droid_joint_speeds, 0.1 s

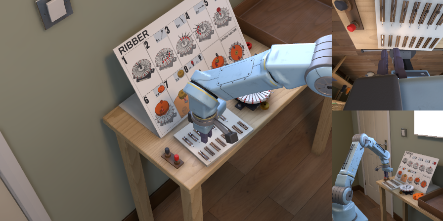R joints -34 37 -12 93 -7 59 -8, 550 246 840, 1 0 -100, 21 -98 0, 12. Torso joints 397. Camera 4 796 1887, 51 -40 -77, -69 -72 -8

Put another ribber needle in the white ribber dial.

[-0.08, 0.17, -0.06, 0.07, 0.21, -0.30, 0.50, 0.83, 0.000]
